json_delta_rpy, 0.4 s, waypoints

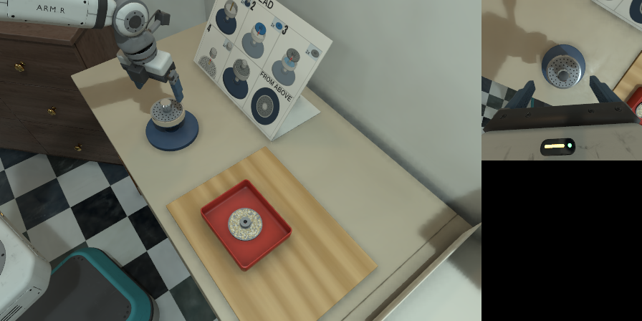R 611 -67 161, 15 4 -99, 25 -97 0, 103. Camera 279 -572 709, 44 33 -83, 61 -79 1

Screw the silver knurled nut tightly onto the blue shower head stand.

{"arm": {"position": {"x": -11.6, "y": 3.1, "z": 29.3}, "rotation": {"roll": 4.8, "pitch": -16.4, "yaw": -0.7}, "grip": 1.00}}
